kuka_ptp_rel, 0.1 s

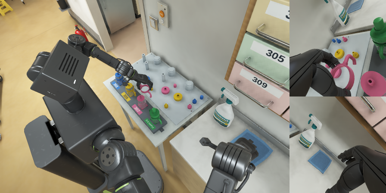R joints -64 76 92 125 87 -81 21, 377 -426 388, 0 0 -100, 100 0 0, 81, tips 13 -10 103, 18 89 104, 3 90 105, -11 90 102, -24 88 86. L joints 84 67 -113 130 43 -40 44, 413 173 145, 0 0 -100, -78 62 0, 52, tips 12 -7 105, 20 -71 105, 5 -72 105, -8 -36 47, -18 -35 43. Torso joints 843. Base. Camera 101 -452 1009, 26 54 -80, 79 -60 -15

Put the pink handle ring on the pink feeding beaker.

L: PTP_REL {A1 -0.35, A2 0.39, A3 0.07, A4 0.98, A5 -0.92, A6 -0.48, A7 0.71}
L: GRIP(37.4)
